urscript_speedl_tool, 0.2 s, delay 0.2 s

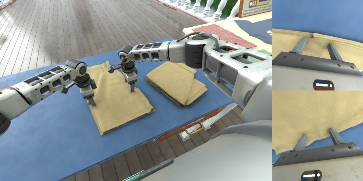R -39 513 441, 0 100 0, -41 0 91, 75. L -236 514 351, -1 100 0, -41 0 91, 73. Base. Head -22 52. Camera 1334, 0 79 62, 100 0 0

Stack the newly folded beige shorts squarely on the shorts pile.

speedl(in_tool([0.000, 0.000, 0.010, 0.00, 0.00, 0.00]), a=5) # right
rq_move(86) # right
speedl(in_tool([-0.002, 0.001, 0.012, 0.00, 0.00, 0.00]), a=5) # left
rq_move(85) # left
set_base([0.000, 0.000, 0.00])
set_head([0.00, 0.00])
